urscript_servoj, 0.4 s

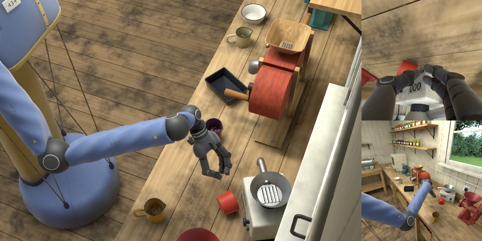R joints 40 18 -39 81 -59 -77 18, 954 -128 957, 51 -18 -84, 29 96 -3, 6, tips 0 -15 177, 15 13 179, -15 13 179. Torso joints 936. Camera 1280 -1048 2586, -27 53 -80, 92 40 -5
servoj([0.7014, 0.3075, -0.6820, 1.4163, -1.0217, -1.3515, 0.3135])
rq_move(245)
set_thumb([0.000, -0.015, 0.177])
set_index([0.015, 0.013, 0.179])
set_middle([-0.015, 0.013, 0.179])
set_torso([0.936])

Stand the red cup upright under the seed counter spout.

servoj([0.7017, 0.1449, -0.4349, 1.2734, -1.2401, -1.5852, 0.1549])
rq_move(95)
set_thumb([0.000, -0.060, 0.177])
set_index([0.015, 0.058, 0.178])
set_middle([-0.015, 0.059, 0.178])
